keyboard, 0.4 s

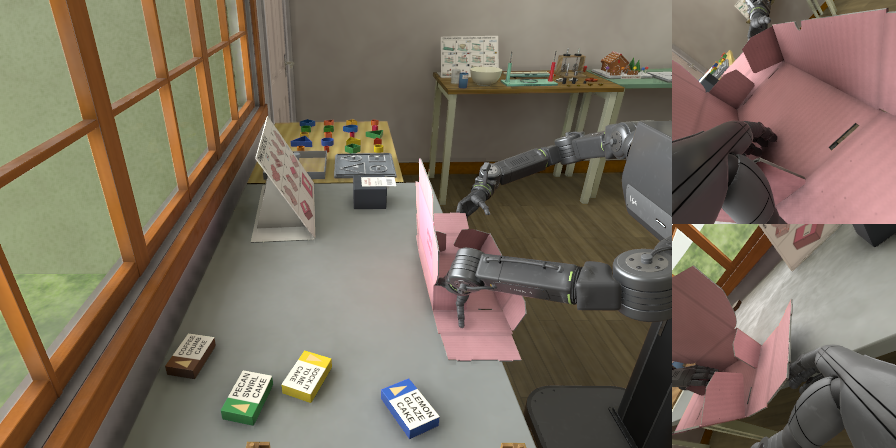R 401 654 1236, 3 16 -99, -93 37 3, 66, tips 13 0 105, 17 80 105, 3 79 105, -11 79 102, -23 79 90. L 268 702 868, -2 100 1, -4 1 -100, 81, tips 14 24 96, 18 -101 97, 3 -104 95, -11 -100 97, -23 -95 81. Base. Camera 706, -1 48 88, 100 2 0

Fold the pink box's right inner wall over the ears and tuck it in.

R> r38 s34 i7 q5 j19 x1 L> thumb 0 -2 0 middle 0 1 1 ring 0 -2 -2 little 0 -2 -2
